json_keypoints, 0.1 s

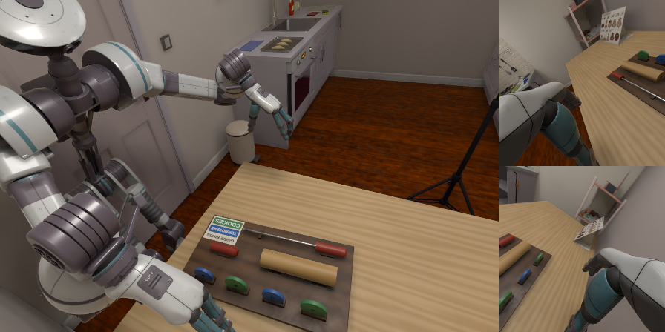R 724 -328 274, 0 0 -100, 100 0 0, 119, tips 21 -14 152, 30 130 154, 6 130 155. L 589 306 249, 0 0 -100, -100 0 0, 119, tips 21 14 152, 30 -130 154, 6 -130 154. Base. Camera 951 -423 773, -41 65 -64, 88 45 -11
{"right": {"points": [724.4, -328.0, 393.9, 654.8, -327.7, 273.9, 793.8, -327.8, 273.8], "thumb": [21.2, -13.5, 151.9], "index": [30.0, 129.5, 153.6], "middle": [5.7, 130.2, 154.5]}, "left": {"points": [589.1, 305.6, 369.0, 519.6, 305.8, 249.0, 658.6, 305.8, 248.9], "thumb": [21.3, 13.5, 151.9], "index": [30.0, -129.6, 153.6], "middle": [5.8, -130.1, 154.5]}, "base": [0.0, 0.0, 0.000]}

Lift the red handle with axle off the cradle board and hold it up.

{"right": {"points": [724.5, -325.8, 394.3, 654.9, -325.8, 274.3, 793.9, -325.7, 274.3]}, "left": {"points": [589.1, 307.5, 368.5, 519.6, 307.5, 248.5, 658.6, 307.5, 248.4]}, "base": [-1.0, 8.8, -0.008]}
